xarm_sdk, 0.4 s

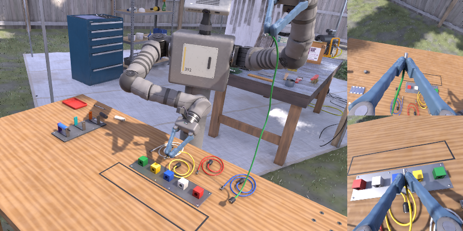R 582 2 90, 73 -29 -61, -37 -93 0, 2. L 708 266 626, 73 -30 -61, -38 -93 0, 0. Camera 1476 206 712, -88 -20 -44, -26 96 9
right.set_servo_cartesian([581.7, 2.1, 90.0, -179.8, -52.3, -22.1])
right.set_gripper_position(14)
left.set_servo_cartesian([708.1, 266.4, 626.1, 180.0, -52.1, -22.1])
left.set_gripper_position(3)

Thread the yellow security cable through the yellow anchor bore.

right.set_servo_cartesian([551.0, -23.1, 35.3, -180.3, -51.7, -22.2])
right.set_gripper_position(0)
left.set_servo_cartesian([707.9, 266.5, 626.2, 180.0, -52.0, -22.2])
left.set_gripper_position(0)
